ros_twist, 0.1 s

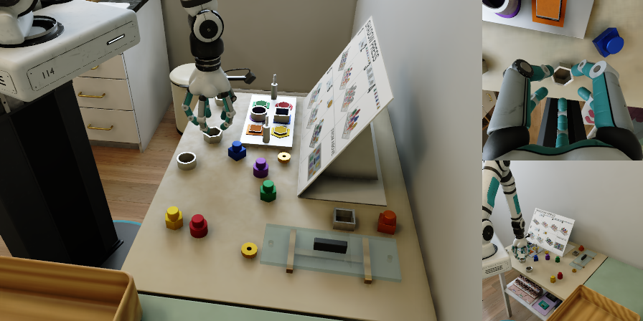R 324 250 839, 0 0 -100, -41 -91 0, 58, tips 0 -37 146, 35 -12 147, 22 30 147, -22 30 146, -34 -11 147. Base. Camera 834 -488 1418, -39 68 -62, 87 49 -1

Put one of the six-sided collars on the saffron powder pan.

twist: {linear: {x: 0.003, y: 0.002, z: -0.074}, angular: {x: 0.00, y: 0.00, z: 0.00}}
gripper: {position: 0.058}
thumb: {thumb_x: 0.000, thumb_y: 0.000, thumb_z: 0.000}
index: {index_x: 0.000, index_y: 0.000, index_z: 0.000}
middle: {middle_x: 0.000, middle_y: 0.000, middle_z: 0.000}
ring: {ring_x: 0.000, ring_y: 0.000, ring_z: 0.000}
little: {little_x: 0.000, little_y: 0.000, little_z: 0.000}
cmd_vel: {linear: {x: 0.000, y: 0.000}, angular: {z: 0.00}}
